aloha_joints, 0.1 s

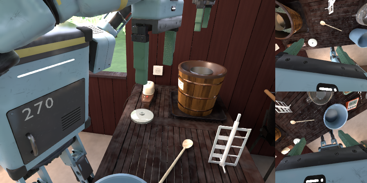R joints 125 -1 -73 64 -74 114 -108, 430 39 561, 0 0 -100, 0 -100 0, 110. L joints -7 135 28 74 131 -103 7, 419 460 598, 0 0 -100, 0 -100 0, 110. Torso joints 501. Base. Camera 563 -253 675, -46 75 -47, 85 52 0
[-0.125, 2.361, 0.497, 1.285, 2.283, -1.794, 0.130, 1.00, 2.188, -0.022, -1.272, 1.117, -1.293, 1.996, -1.879, 1.00, 0.501, 0.000, 0.000, 0.000]

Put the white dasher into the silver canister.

[-0.159, 2.357, 0.496, 1.308, 2.273, -1.734, 0.153, 0.89, 2.188, -0.023, -1.273, 1.114, -1.293, 1.996, -1.882, 1.00, 0.501, 0.000, 0.000, 0.000]
